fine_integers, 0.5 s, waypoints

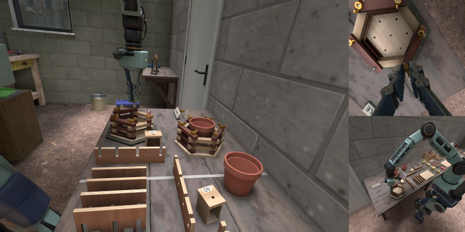R 328 445 122, 0 0 -100, -93 36 0, 11. Base. Camera 379 -252 334, 16 91 -38, 99 -14 8
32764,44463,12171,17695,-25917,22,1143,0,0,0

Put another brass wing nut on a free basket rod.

32811,44541,10396,17717,-25934,5,710,-9,6,1
